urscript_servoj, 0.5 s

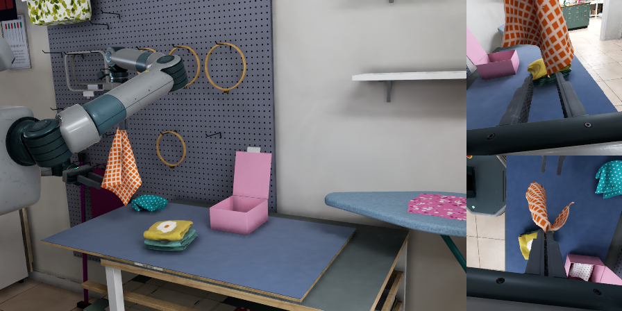R joints 114 23 -87 98 114 -99 -12, 548 -62 442, -1 0 -100, 100 -2 -1, 2. L joints 48 51 -63 103 139 -46 -81, 551 80 202, -2 -98 -20, -100 2 0, 40. Torso joints 653. Base. Camera -739 -1284 657, 85 49 -20, 49 -87 -4
servoj([1.9931, 0.4057, -1.5181, 1.7038, 1.9919, -1.7267, -0.2050]) # right
rq_move(252) # right
servoj([0.8320, 0.8851, -1.0937, 1.7916, 2.4188, -0.8015, -1.4078]) # left
rq_move(175) # left
set_torso([0.653])
set_base([0.000, 0.000, 0.0000])

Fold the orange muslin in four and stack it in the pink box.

servoj([1.9929, 0.4057, -1.5179, 1.7038, 1.9919, -1.7267, -0.2060]) # right
rq_move(255) # right
set_base([0.000, 0.000, 0.0001])
